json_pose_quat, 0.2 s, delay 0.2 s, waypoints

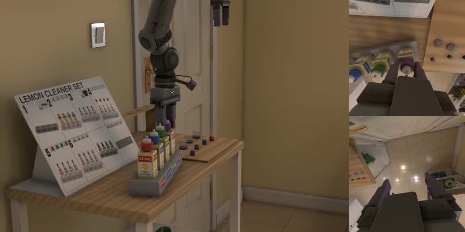R 348 -394 410, 0 0 -100, 0 -100 0, 94. L 236 394 131, 0 0 -100, -15 -99 0, 41. Base. Camera -477 1834 505, 42 -88 -21, -90 -43 -1
{"right": {"position": [0.348, -0.394, 0.410], "rotation": [0.000, 1.000, 0.000, 0.000], "gripper": 0.094}, "left": {"position": [0.236, 0.394, 0.131], "rotation": [0.001, 0.997, -0.074, 0.000], "gripper": 0.041}, "base": [0.000, 0.000, 0.000]}

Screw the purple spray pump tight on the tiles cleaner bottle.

{"right": {"position": [0.348, -0.394, 0.409]}, "left": {"rotation": [0.001, 0.917, 0.398, 0.000]}}
